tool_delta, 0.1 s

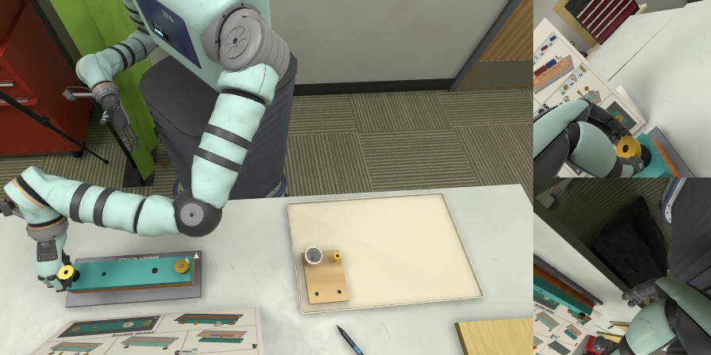R -354 659 493, 32 -25 -91, 40 91 -10, 81, tips 13 -10 103, 18 89 104, 3 90 105. L -401 696 162, -4 100 -2, -14 2 99, 23, tips 13 -21 105, 17 -56 105, 3 -57 105. Base. Camera 792, 3 87 50, 100 -3 0

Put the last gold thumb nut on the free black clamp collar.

R500500500500500500500 L501499503500500500485t501490498i500507498m500502499 B500500500
